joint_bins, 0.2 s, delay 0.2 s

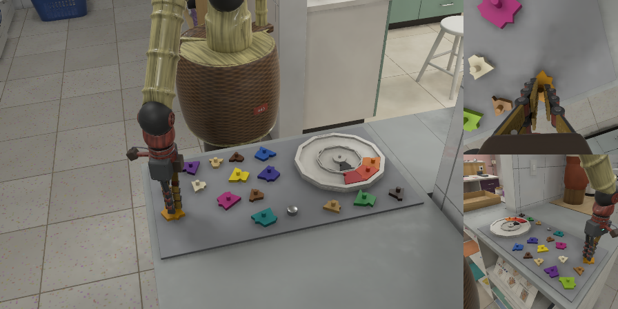R joints 50 41 23 77 0 39 -96, 460 -510 40, 0 0 -100, 71 -70 0, 10. Torso joints 316. Base. Camera 1355 -893 922, -67 44 -60, 58 81 -6

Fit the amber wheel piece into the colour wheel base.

128 122 127 131 128 132 128 13 128 128 128 128
